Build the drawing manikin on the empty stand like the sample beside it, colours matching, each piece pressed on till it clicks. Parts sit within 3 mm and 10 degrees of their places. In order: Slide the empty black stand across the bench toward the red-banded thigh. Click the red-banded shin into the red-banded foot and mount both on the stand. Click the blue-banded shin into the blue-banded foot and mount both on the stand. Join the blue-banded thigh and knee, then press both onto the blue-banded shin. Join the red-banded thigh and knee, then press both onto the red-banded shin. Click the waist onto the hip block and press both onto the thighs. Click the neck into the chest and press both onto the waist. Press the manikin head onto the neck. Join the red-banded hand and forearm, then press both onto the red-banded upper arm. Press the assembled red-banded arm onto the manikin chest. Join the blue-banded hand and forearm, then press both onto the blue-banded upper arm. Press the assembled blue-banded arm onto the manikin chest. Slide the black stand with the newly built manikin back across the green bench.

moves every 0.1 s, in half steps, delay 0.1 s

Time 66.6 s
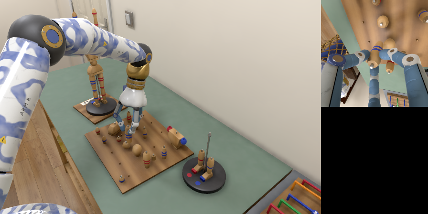C534 R471626401480595474598517487020t500483646i516509645m484508646e442536354

R497500479501538498500
R498500477500538500500
R500500478500538500500
R500500478500538500500
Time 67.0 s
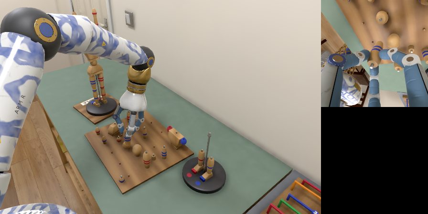C534 R471627397475595480592516464020t500483646i516509645m484508646e442532352

R497500479500538500500
R499502479500538500500
R498502477500538500500
R498500477501538498500
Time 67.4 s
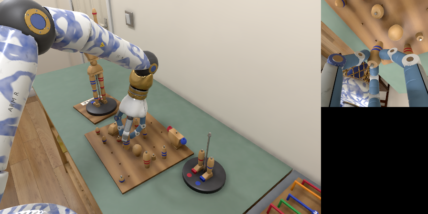C534 R470627393470595487578516440020t500483646i516509645m484508646e442527348

R498500477501538498500e487480485
R498500477500538500500
R498502477500536500500
R498502477500536500500
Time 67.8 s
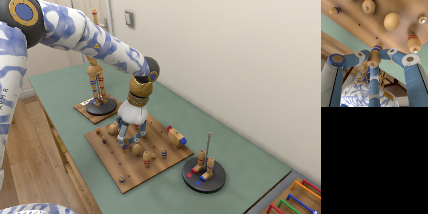C534 R470627389469595495562516423020t500483646i516509645m484508646e440523345

R498500477500538500500
R499500475500538500500
R497502474498536499500
R497502474498536499500
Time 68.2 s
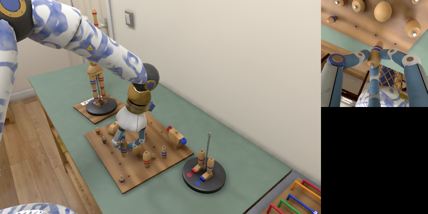C534 R469628383468595505535517408020t500483646i516509645m484508646e439519340

R495502473500536500500
R496502471500538500500
R496502471500538500500
R496502471500536500500
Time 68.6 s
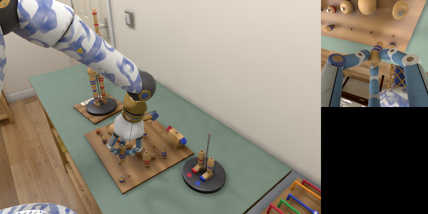C534 R469628378471595513509516402020t500483646i516509645m484508646e437515336

R495504469498536499500
R496504467498536499500i476486484m524486485
R495502469500534500500
R496502471500530500500
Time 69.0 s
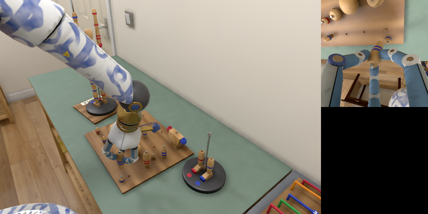C534 R468629372476595520483516403020t500483646i516509645m484509646e436511330

R497502483500518500500
hold
R500498500
hold
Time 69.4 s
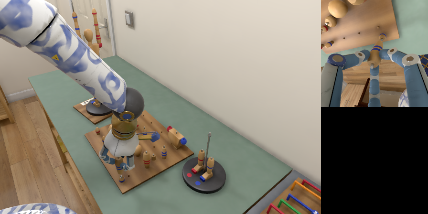C534 R468630368479595523469516406020t500483646i516509645m485509646e435509327

R500500500498500499500
R501508503495500496500
R500514504494500495500
R499516502
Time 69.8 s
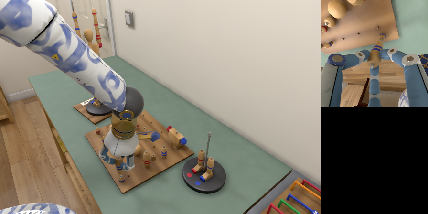C534 R468630368480595522469515406020t500483646i516509645m485509646e435509328

R500516500
R500510500
R500506500
R500506500e496506509
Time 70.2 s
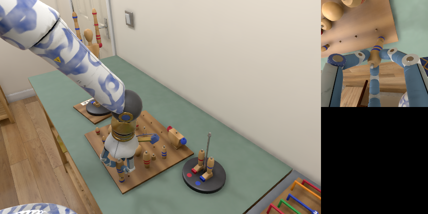C534 R468633369481596520470514406020t500483646i516509645m485509646e435511330

R500506500
R500506500
R500504500
Ri475487484m523485485
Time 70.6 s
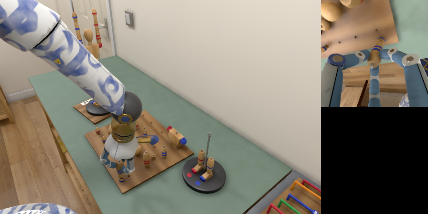C534 R468635369481596520470514406020t500483646i516509645m485509646e434512332

hold
R500500500
hold
R500502500
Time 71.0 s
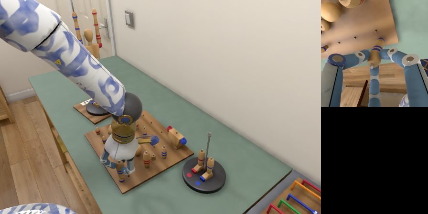C534 R468635369481596520470514406020t500483646i516509645m485509646e434512332

R498512499
R499522497
R501522498
R500524500
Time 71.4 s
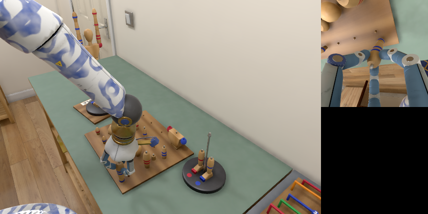C534 R467636369481596520470514406020t500483646i515509645m484508645e435512333

R499522502i478487486m526488484
R497516501
R497500501
R497484501
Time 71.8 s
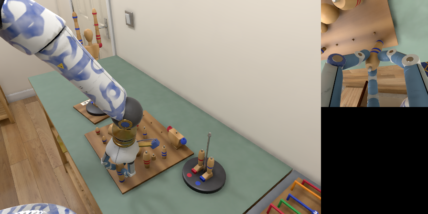C534 R468638368481596521470514406019t500482646i513508642m481506646e436513334

R499476502
R500474500
R500482500i477488486m525486484
R500488500
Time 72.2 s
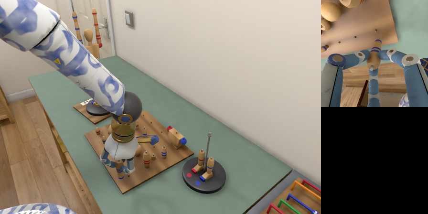C534 R468634368481596520470514406019t500483646i514508644m483508646e434511331

hold
R500496500
hold
hold
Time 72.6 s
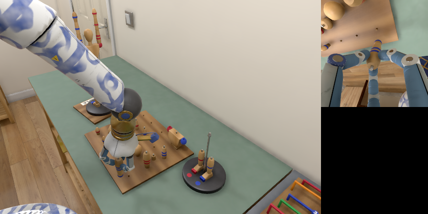C534 R468632368481596520470514406019t500483646i514508644m482507646e434510330

R523492498
R551482496498502499500i477488485
R580472492498504499500
R596464491498504499500
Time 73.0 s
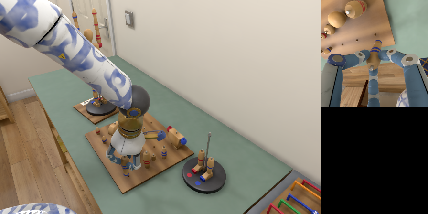C534 R474630368481596520469513406019t500483646i514508644m482507646e435511330

R605460489498506499500
R607460490496506498500
R607462490496506498500
R607462490496506498500t500518490i476489484m525486484
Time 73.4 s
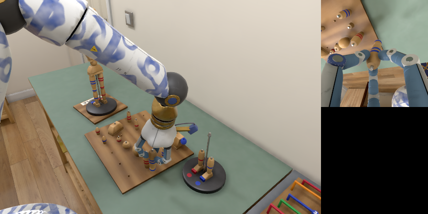C534 R496621366483597519465512407019t500483646i514508644m482507646e443513332

R608460488496508498500e550530520
R605460489496508498500e554534518
R604462493499506497500e561536512
R602466497499506497500
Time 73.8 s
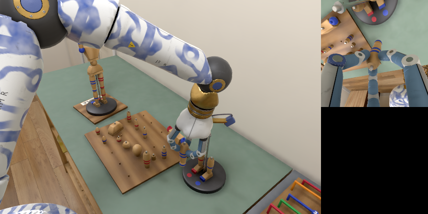C534 R516614364484597517461510408019t500483646i513508644m482506646e454520336

R587474509
R569486523498504499500
R549496533
R532502536
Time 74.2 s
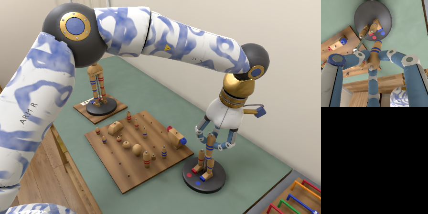C534 R536609367485598516458508410019t500483646i513508644m482506646e467528338

R515502523
R505500509
hold
hold
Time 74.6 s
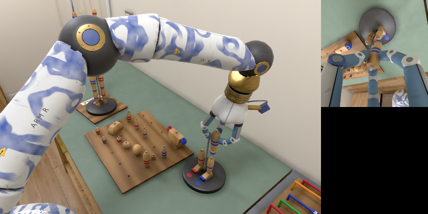C534 R539609371485598516458509410019t500483646i513508644m482506646e471533339

R500502500
R499508502
R500514504
R500516504
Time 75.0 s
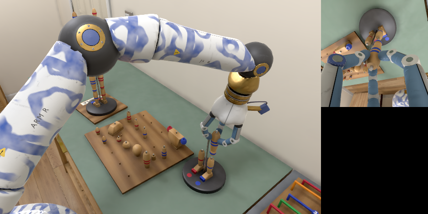C534 R539610371486598516458509410019t500483646i513508644m482506646e471533340

R500514500
R501508498
R500502500
Rt501518491i476487484
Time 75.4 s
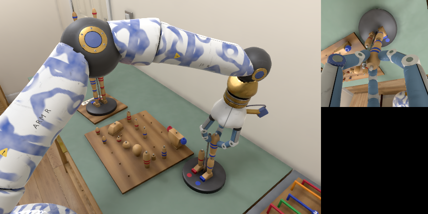C534 R539612371486598516458509410019t500483646i513508644m482506646e471534340

hold
hold
R500502500
R500504500
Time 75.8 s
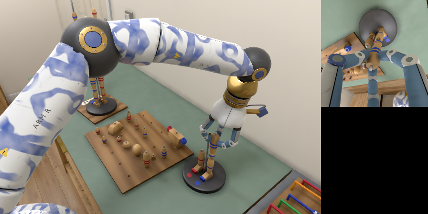C534 R539612372486598516458509410019t500482646i513508644m482506646e471534340

R498506499
R498506499
R500506500
hold
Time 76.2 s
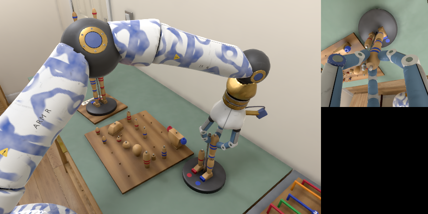C534 R539614372486598516458509410019t500482646i513508644m481506646e471534340

R501502498
hold
hold
R500500500i476488483m525487485
R500502500
